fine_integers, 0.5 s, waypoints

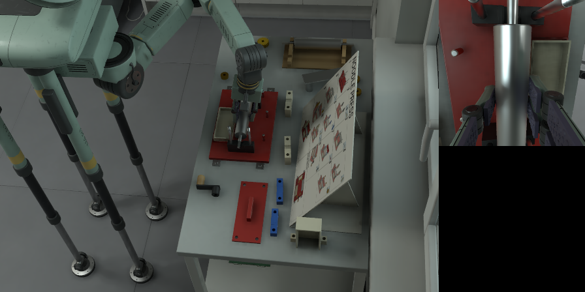R 574 9 73, -15 0 -99, -99 0 15, 35. Base. Camera 840 -1179 1560, -17 57 -80, 98 15 -11
57412,935,7290,21398,-21461,-1663,3483,0,0,0

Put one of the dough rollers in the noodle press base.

57489,952,5865,21400,-21468,-1663,2540,-14,20,1
